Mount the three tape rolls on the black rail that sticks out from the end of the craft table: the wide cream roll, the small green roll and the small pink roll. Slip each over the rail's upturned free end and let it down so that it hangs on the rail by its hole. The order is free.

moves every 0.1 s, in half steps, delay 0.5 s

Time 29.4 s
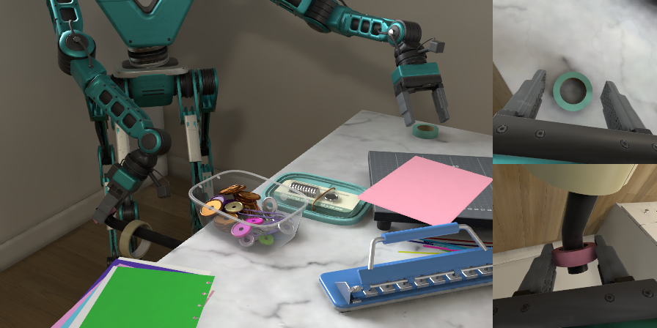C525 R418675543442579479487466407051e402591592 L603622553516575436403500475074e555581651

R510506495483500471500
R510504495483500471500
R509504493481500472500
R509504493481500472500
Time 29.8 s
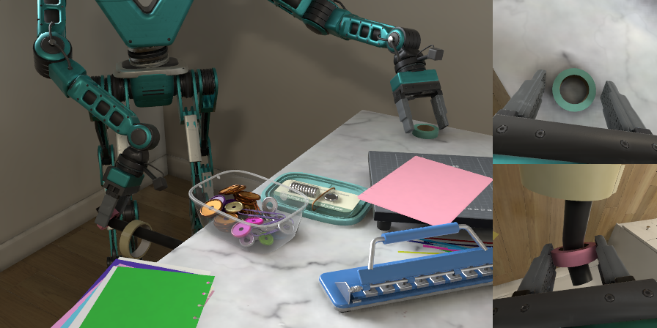C525 R420677541460586469480458411052e389591589 L603626553516575436403500476074e554582651

R511502493483500471500
R515500491485500473500
R527500483488500479500
R534502481493500487500
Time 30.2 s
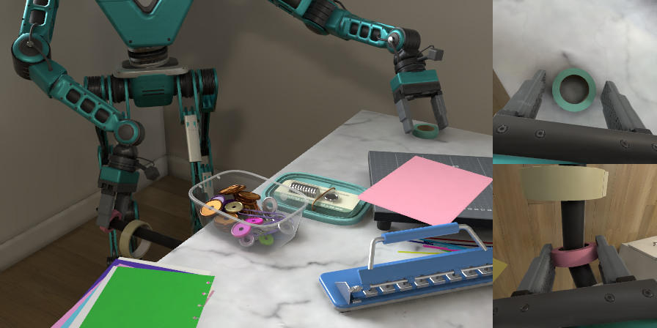C525 R422678540480588457469453417054e377592588 L603626553516575436403500475074e554582651

R534504481
R525504486
R513502493
hold
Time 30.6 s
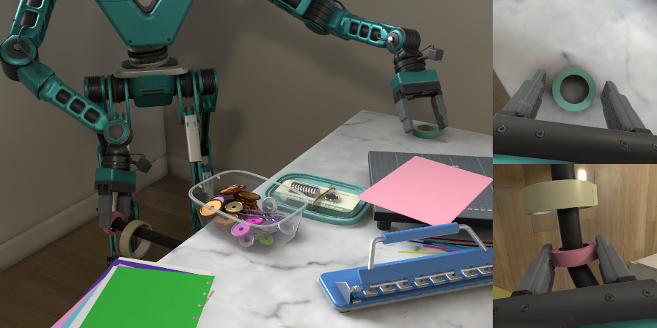C525 R425679538497585447459450423054e369593590 L603625553516575436403500475074e554582651

R500500500
hold
R500500500500500500520 L500500500500500500460
L500500500500500500460
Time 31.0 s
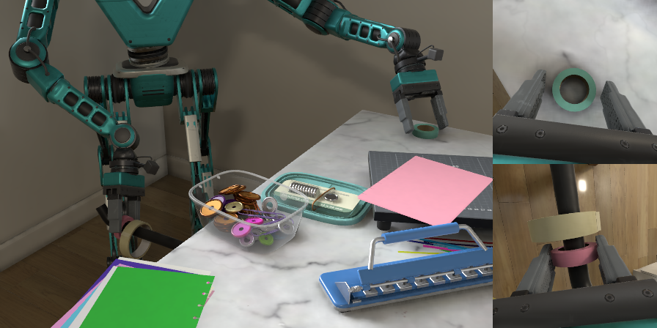C525 R432679534501583445457450424054e374595591 L603626553516575436403500475074e554582651

L500500500500500500460
L500500500500500500460
L498500500500500500460
L498500500500500500490
R498494504 L500490500500500500490
R499480512 L500468500500500500490
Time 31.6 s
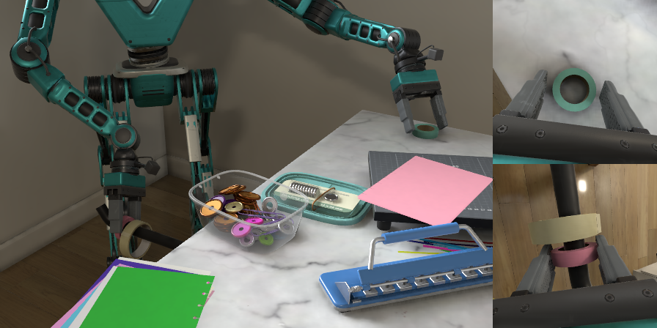C525 R432679534501583445457450424061e375595591 L603625553516575436403500475062e554582651

R498464522 L492444499500500502490e509488505
R499452532 L471432495501502510500e508486501
R501442536 L445438489504506518500e506486495
R507436535502498498500 L416462484505510528500
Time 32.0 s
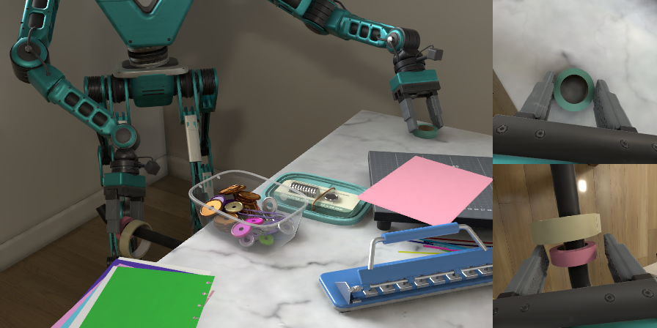C525 R432679534501583445457450424074e375595591 L603625553516575436403500475052e554582651

R515430527503498494500e476470484 L396486480505512534500
R529426513509496489500 L387494478505512536500
R544424500513494485500 L386494481505512536500
R552422493514494481500 L386494481505514536500
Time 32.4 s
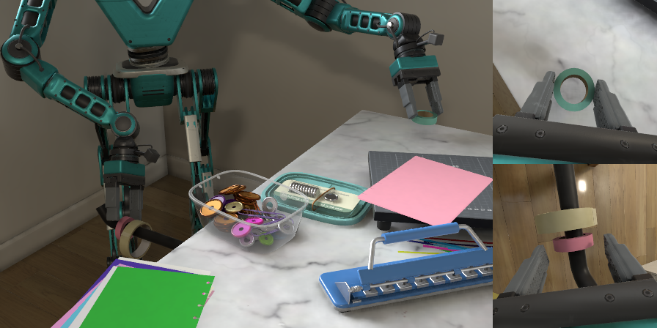C525 R432672539501583445457450424074e369592590 L600615553514575436403497476052e555580652

R553422491516494478500 L388494480507514535500
R553424489516492478500 L388492480507512535500
R555422489516492478500 L388492480505512536500e471524469
R555422491514492481500 L390492480505512536500
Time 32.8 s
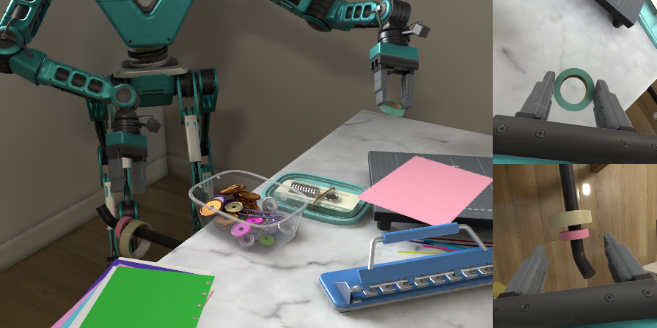C525 R435657545506585447457455422074e363586587 L579610549491578439405476483052e554580649

R553420491514492481500 L390492480505512536500
R551422489516494478500 L390490480505512536500
R553422489516494478500 L390490482505512536500
R555420491514492479500 L390490482505512536500
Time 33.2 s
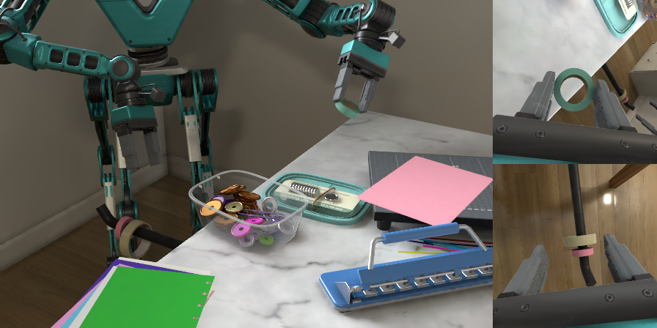C525 R447640543522588458455471416074e364580583 L554608545465575445413452490052e551583643

R551420491514492479500 L392490482505512534500
R547424492514494481500 L394488482505512534500e448520463
R543432492512494483500 L400488481505510532500
R537444492511496485500 L414490486505510528500
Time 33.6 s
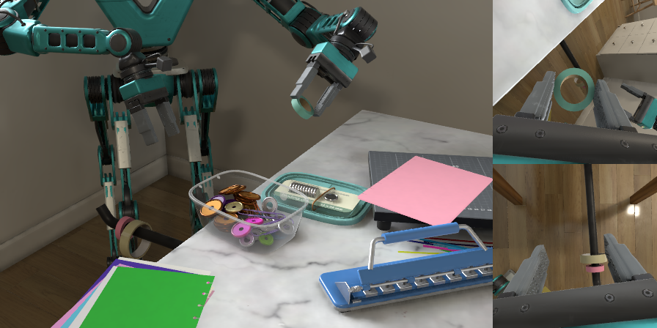C525 R460620541540587472457491410074e369573579 L526606540438563453431428495052e541589634

R529454493509496487500 L433492488504508524500
R522468496505496491500 L451496493504506518500
R514478499503498494500 L467496495501502510500
L486498497
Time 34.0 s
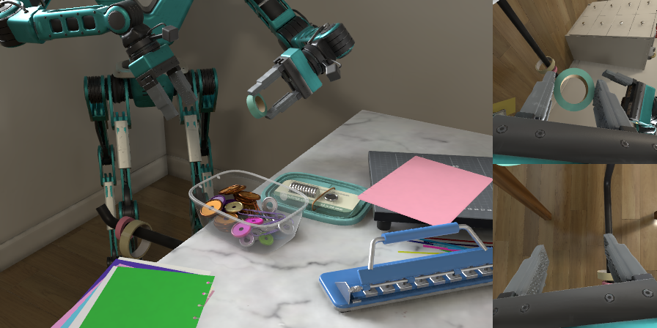C525 R470605539552583482461505408074e374569577 L505604536422548461449414497052e534592629

R502498500
hold
L500500500
R506506497
